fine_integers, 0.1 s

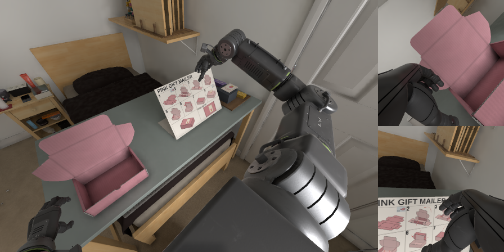R 531 -489 1149, 29 30 -91, 81 -59 6, 65, tips 13 1 104, 18 79 105, 3 78 105, -10 79 102, -23 79 90. L 442 150 947, 45 -12 -88, -85 23 -47, 55, tips 13 -6 105, 18 -73 105, 4 -73 105, -10 -74 102, -23 -75 92. Base. Head -42 46. Camera 112 -53 1444, 51 -46 -72, -67 -74 0
53053,-48904,114923,-26146,-13469,-6026,6534,1296,65,10402,1804,7880,10508,340,7838,10536,-1035,7866,10241,-2281,7857,9037,44238,14967,94669,-16950,22199,-5495,5500,1252,-552,10481,1777,-7323,10539,355,-7301,10521,-1021,-7395,10221,-2283,-7527,9161,0,0,0,-7331,8042

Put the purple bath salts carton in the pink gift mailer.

53057,-48823,114964,-26136,-13461,-6035,6580,1305,36,10400,1801,7897,10505,344,7913,10537,-1032,7883,10240,-2312,8017,8967,44228,15036,94664,-16941,22195,-5487,5486,1246,-550,10480,1773,-7306,10539,352,-7350,10519,-1024,-7414,10221,-2294,-7569,9151,-399,-1336,167,-7348,8037
